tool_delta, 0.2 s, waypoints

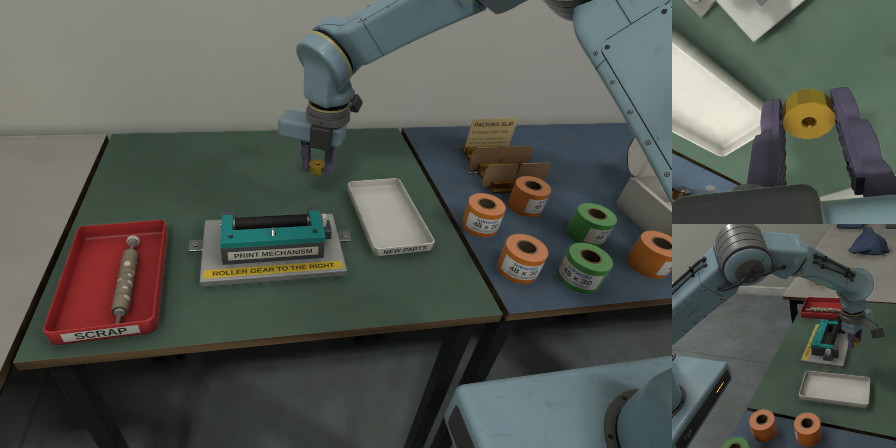R 8 416 646, 0 100 0, -96 0 27, 28. Camera 510, 4 64 77, 100 -7 0

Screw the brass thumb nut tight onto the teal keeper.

R539507487500500478490
